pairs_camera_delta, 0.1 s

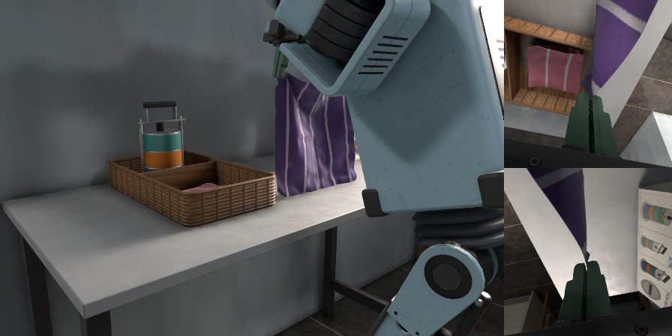R 277 -273 1151, 20 91 37, -65 -16 75, 2. L 64 -227 968, -19 98 5, 65 17 -74, 2. Base. Camera 304, 0 -98 -22

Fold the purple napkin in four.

R: position x=-17 y=+21 z=+26 rotation rx=+0.1 ry=-0.1 rz=+0.1 grip=-2 | L: position x=-19 y=+20 z=+26 rotation rx=+0.3 ry=+0.0 rz=+0.0 grip=-2
